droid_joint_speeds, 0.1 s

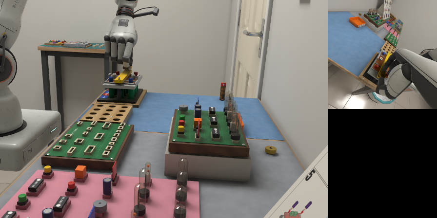R joints -60 22 90 -62 122 106, 373 357 88, 0 1 -100, 6 -100 -1, 12, tips 24 42 154, 24 91 157, 9 62 105, -14 57 92, -30 56 84. Torso joints 366. Base. Camera 610 -862 338, -8 95 -31, 100 9 4

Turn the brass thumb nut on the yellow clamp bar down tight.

[-0.25, -0.63, 0.83, -0.11, -1.31, -0.66, 0.91, 0.009, -0.002, 0.010, 0.000, 0.000, 0.000, 0.000, 0.000, 0.000, 0.000, 0.000, 0.000, 0.000, 0.000, 0.000, 0.000, 0.000, 0.000, 0.00]
